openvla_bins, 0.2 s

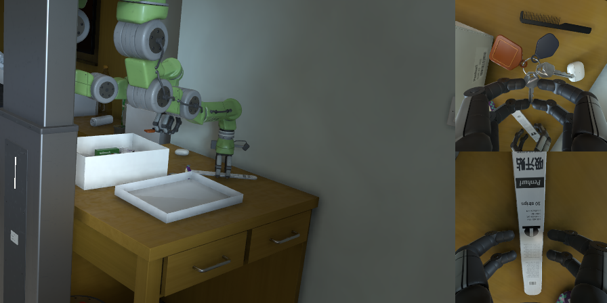R -22 92 2069, -11 96 25, 4 25 -97, 48, tips 18 -32 131, 18 32 131, -18 32 131, -18 -32 131. L -238 -69 2148, -10 96 26, 48 -18 86, 16, tips 18 16 130, 18 -16 130, -18 -9 130, -18 10 131. Base. Camera 603, 11 -96 -25

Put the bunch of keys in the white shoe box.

128 128 128 128 128 128 97 128 128 128 128 128 128 128 128 128 128 128 128 119 103 106 132 95 119 2 128 128 128 128 128 128 128 128 128 128 128 128 128 128 128
